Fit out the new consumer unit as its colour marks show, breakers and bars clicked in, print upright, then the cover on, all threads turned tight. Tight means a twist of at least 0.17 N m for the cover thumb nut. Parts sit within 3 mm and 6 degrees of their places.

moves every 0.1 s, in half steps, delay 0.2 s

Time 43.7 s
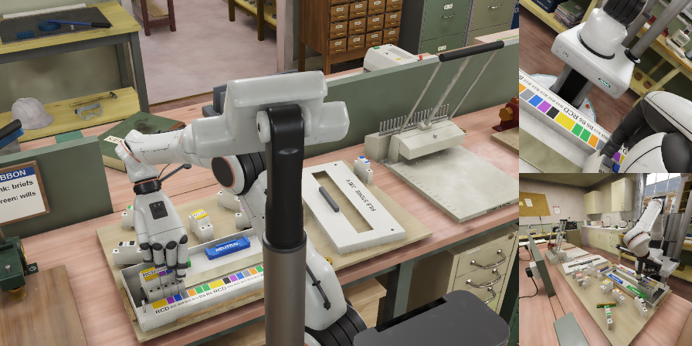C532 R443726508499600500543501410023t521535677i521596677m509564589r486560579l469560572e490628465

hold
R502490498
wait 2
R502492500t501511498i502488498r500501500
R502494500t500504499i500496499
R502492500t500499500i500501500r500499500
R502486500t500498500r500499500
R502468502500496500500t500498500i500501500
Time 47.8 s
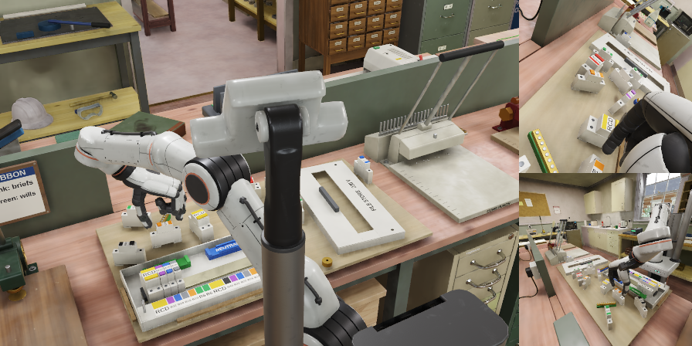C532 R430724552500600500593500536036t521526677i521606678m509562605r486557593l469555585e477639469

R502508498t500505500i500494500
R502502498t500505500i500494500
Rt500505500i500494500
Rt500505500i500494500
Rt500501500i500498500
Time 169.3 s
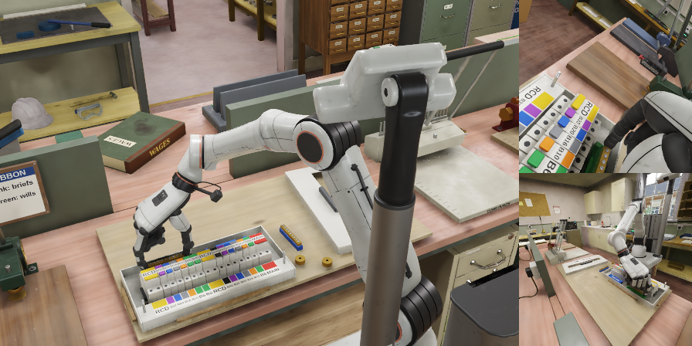C532 R433732523498600498410498456064t522505677i521618678m509563596r486559585l469557577e528624478

R512452502500504500500t500494500i500507500m500500501r500500501l501500501
R542442515500520500500t500490500i500515500m500499505r500498504l501499503
R576444528500538500500t500489500i500517500m500499507r500497505l501499505
R599458535500552500500t500494500m500499507r500498505l501499505
R607476536500558498500t499499500m500500504l500500502
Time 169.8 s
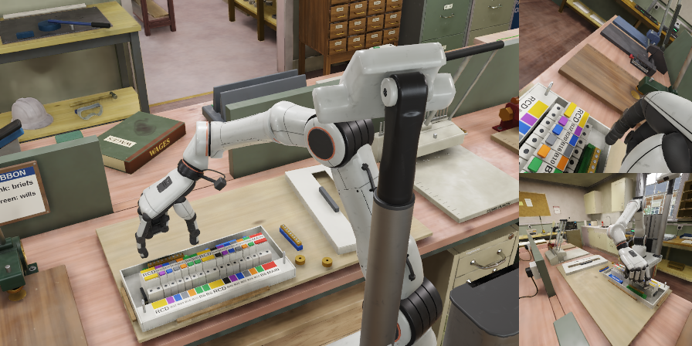C532 R441720527498600499405498469081t522495677i522633678m509562601r486557589l470556580e537618472

R610490539501558496500t500503500r500500502l500500502
R610494539501556496500m500500501r500501502l500500502
R610498539500558498500t500501500m500500501
R610500539500558498500
R610502539501558496500
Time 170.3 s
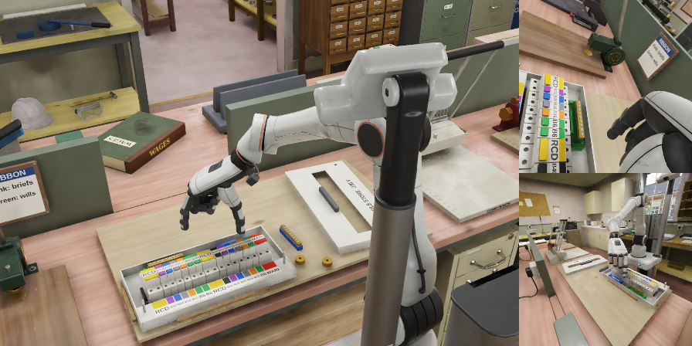C532 R469717537497600499403498523083t522496677i522638678m509561605r486557593l470556584e555611456

R610504539501560494500
R608506539499558494500
R610512539501558496500
R603522538501554496500
R593530534501548494500
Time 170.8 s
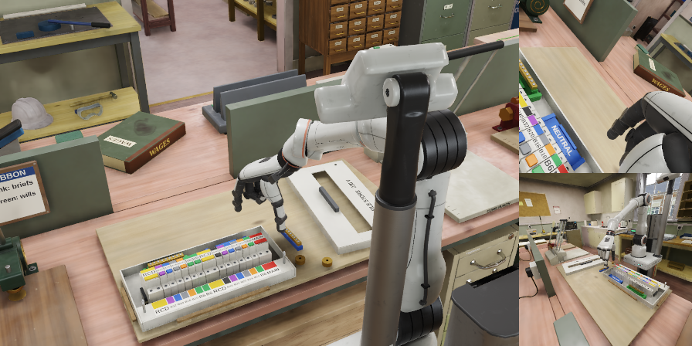C532 R499718548497600499429499571083t522495677i522638678m509562605r486557593l470556585e563610443

R567538524501536494500
R540540514501520496500
R517528506501508496500
hold
hold
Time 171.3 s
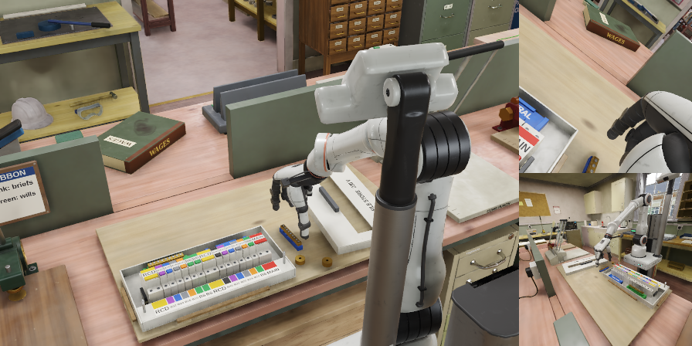C532 R514726554498600499452500588083t522495677i522638678m509562605r486557593l470556585e563610443

hold
hold
hold
R500502500
hold
hold
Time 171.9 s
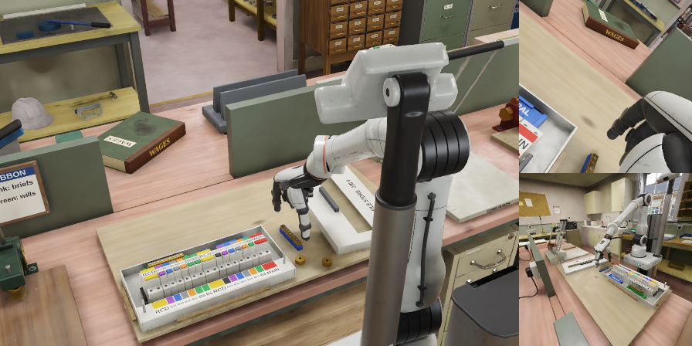C532 R514727554499600499452500588083t522495677i522638678m509562605r486557593l470556585e563610443

hold
R500518498t500505500i500495500
R500536498502500498500
R500540498i500495500
R500534498t500504500i500495500
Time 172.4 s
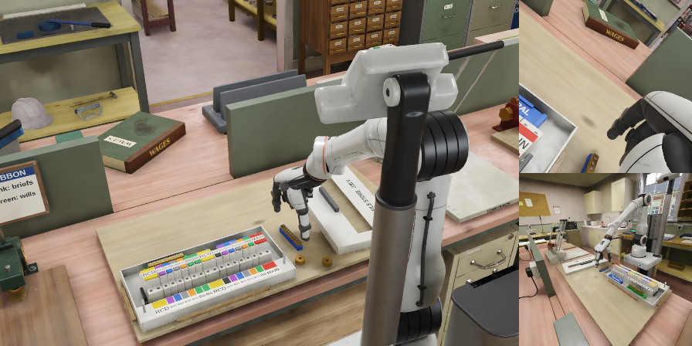C532 R514730554500600499452500588079t522498677i522635678m509562605r486557593l470556585e562610446

R500524498t500504500
R500512498t500504500i500495500
Rt499504500i499495500
Rt499504500i499495500
Rt500504500i500495500
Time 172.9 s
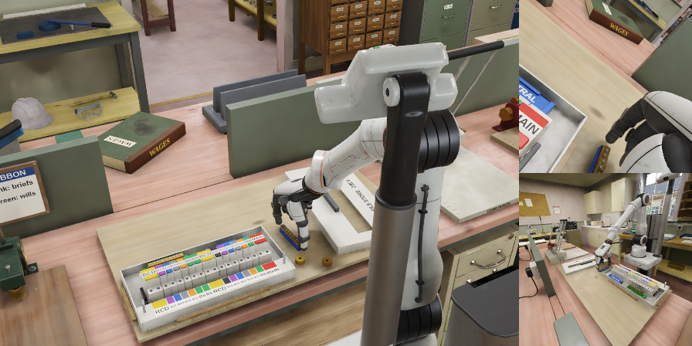C532 R514736554500600500452500588070t522503677i522628678m509562605r486557593l470556585e561610449

Rt500504500i500496500
Rt500504500i500496500
Rt500504500i500495500
Rt500499500i501500500
Rt500505500i500495500m500500499r500500499l501500499
R502494500t501511500i501489500m500500495r500500496l501500496
R498472500500498500500t501516500i501485500
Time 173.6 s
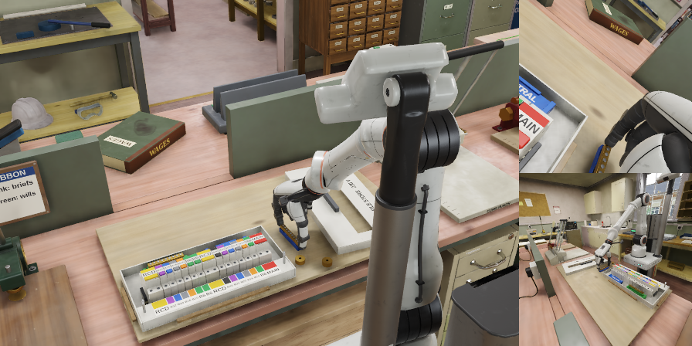C532 R514736553500600500452500588062t521508677i522621678m509562605r486557593l470556585e561610449

R493448496500492500500m500500495r500500496l501501496
R477440493500476500500t501517499i501484499m500500495r500500496l501501496
R462446488500460500500r499500496
R449456487500450502500m500500496r499501496l500501497
R444470486498442502500m500500496r500501496l500501497
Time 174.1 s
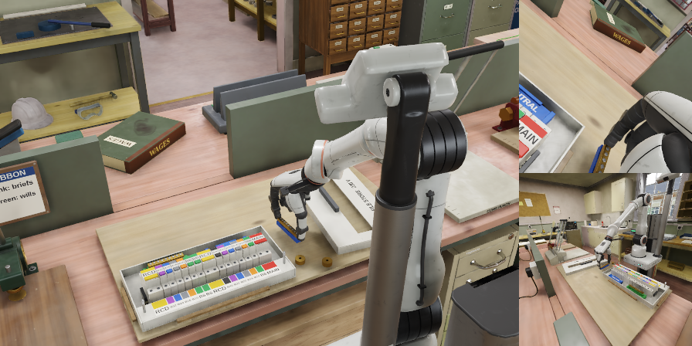C532 R512728553500600501445500583059t522510677i522619678m509562599r486557588l470557580e563610445

R440482484498438502500
R438488483498436502500m500500496r500501496l500501497
R438494483497436504500
R438498483497436504500m500501497r499502498l500501497
R438500483497436504500
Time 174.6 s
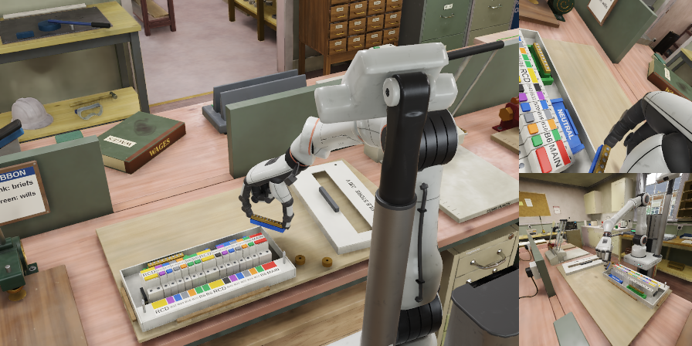C532 R495720548501600501408501538059t522510677i522619678m509562592r486558582l470558574e559611455

R438502483498436502500m500502498r499502499
R440506484498440502500
R440512484497440504500
R450518486497448504500
R464526488498462502500
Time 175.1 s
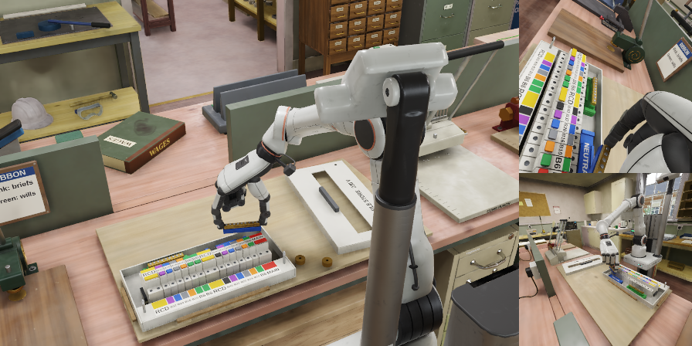C532 R478721544501600501402501481060t522510677i522619678m509564589r485560580l469559572e549615472

R481522494500478502500
R493510496
R500500498500498502500
hold
R502498500
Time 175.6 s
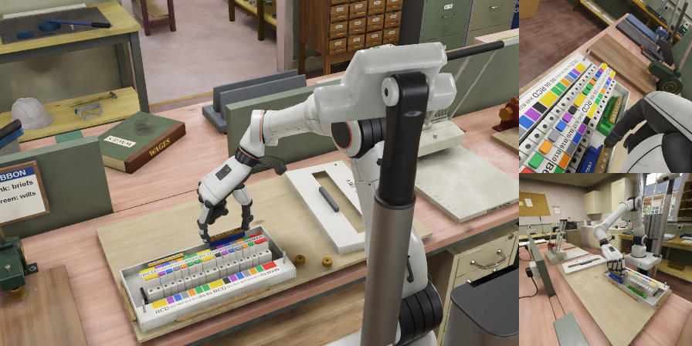C532 R471726542500600500410500457060t522510676i522619678m509564589r485560580l469559572e544619478

R502506500
R504516503500500502500
R505522503497498504500
R504522501
R502520498
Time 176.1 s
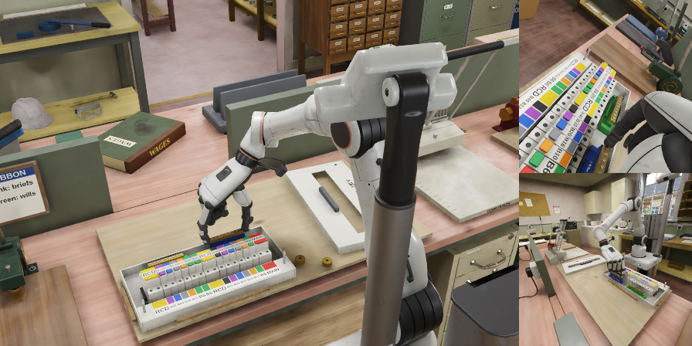C532 R471728542499600500410499456060t522510676i522619678m509564589r485560580l469559572e543620481

R500516498502500500500
R500518498
R502528498
R502536498
R502540498
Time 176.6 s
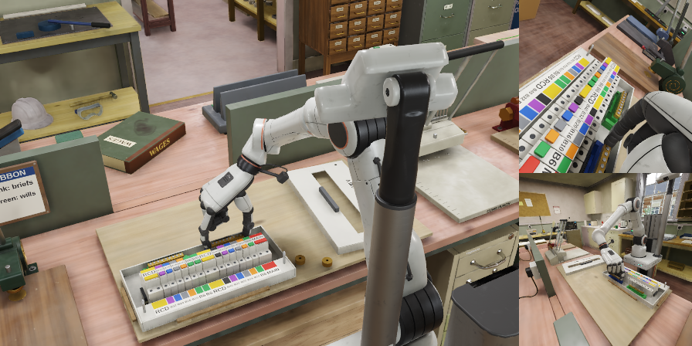C532 R471732542498600500410498456060t522510676i522619678m509564589r485560580l469559572e543621482

R502534498t499515501i500487500r500501499
R504518499t499510501i500492500m500500501r500501500l500500501
R504504501t499507501i500495500m500499504r500500503l501499503
R502494500m500499506r500499504l501498504
R502488498t499508500i500493500r500498504l501498504
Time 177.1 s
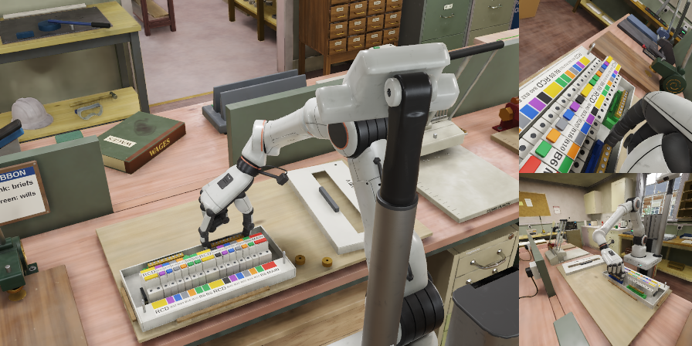C532 R471733542499600500410499456060t522510676i521619678m509564589r486561580l469559572e543621482

Rt499509500i500492500
Rt500511500i501490500l501500501
R502492500t500512500i501489500r500501499l501501499
Rt500513500i501488500m500500499
R502494498t500506500i500494500r500500499
